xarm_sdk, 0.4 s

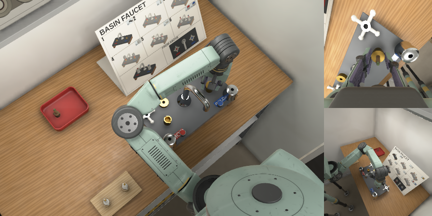R 533 -291 113, 0 0 -100, -85 -53 0, 34. Base. Camera 222 269 1328, 27 -28 -92, -64 -77 5
arm.set_servo_cartesian([532.7, -290.6, 113.4, 180.0, -0.1, -57.9])
arm.set_gripper_position(243)
base.move(0.0, 0.0, 0.0)

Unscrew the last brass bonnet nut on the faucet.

arm.set_servo_cartesian([532.6, -290.4, 113.4, 180.0, -0.1, -7.5])
arm.set_gripper_position(172)
